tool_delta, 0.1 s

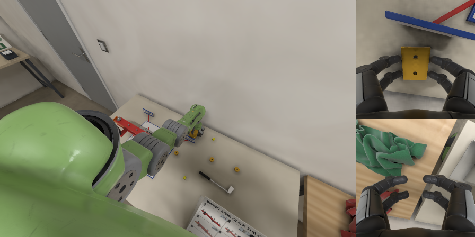R 652 675 -236, 0 100 0, -98 0 21, 28, tips 18 -22 130, 18 22 130, -18 22 130, -18 -22 130. L 119 863 524, 0 100 0, -94 0 35, 56, tips 18 36 137, 18 -36 136, -18 -36 137, -18 36 137. Base. Camera 870, 0 79 61, 100 0 0

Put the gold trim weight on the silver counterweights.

R501500500500500500501t500500500i500501500m500500500r500500500 L500499507500500500501t500500500i500500500m500500500r500499500 B500500500
